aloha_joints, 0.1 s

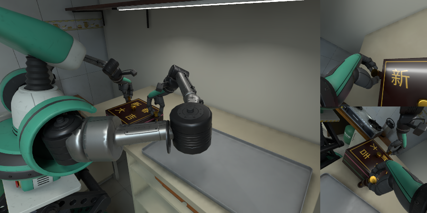R joints 108 49 -90 101 125 -71 -53, 465 -82 120, -1 0 -100, -20 98 0, 19, tips 15 30 124, 24 62 125, 6 66 125, -10 42 57, -22 41 52. L joints 132 48 -112 126 73 -91 109, 475 161 118, 0 0 -100, -84 -54 0, 18, tips 16 -30 124, 24 -64 125, 5 -63 124, -10 -42 56, -22 -42 51. Torso joints 188. Base. Camera -15 -643 529, 60 66 -46, 73 -68 -3
[2.311, 0.835, -1.955, 2.205, 1.266, -1.588, 1.899, 0.19, 0.016, -0.030, 0.124, 0.024, -0.064, 0.125, 0.005, -0.063, 0.124, -0.010, -0.042, 0.056, -0.022, -0.042, 0.051, 1.886, 0.854, -1.566, 1.761, 2.178, -1.239, -0.927, 0.19, 0.015, 0.030, 0.124, 0.024, 0.062, 0.125, 0.006, 0.066, 0.125, -0.010, 0.042, 0.057, -0.022, 0.041, 0.052, 0.188, 0.000, 0.000, 0.000]

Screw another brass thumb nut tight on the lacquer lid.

[2.324, 0.945, -1.965, 2.266, 1.203, -1.445, 1.651, 0.04, 0.018, -0.048, 0.118, 0.022, -0.052, 0.121, 0.005, -0.056, 0.121, -0.010, -0.044, 0.055, -0.022, -0.042, 0.051, 1.933, 0.928, -1.609, 1.881, 2.075, -1.095, -0.646, 0.04, 0.016, 0.047, 0.118, 0.023, 0.055, 0.122, 0.006, 0.059, 0.122, -0.010, 0.042, 0.057, -0.022, 0.042, 0.051, 0.188, 0.000, 0.000, 0.000]
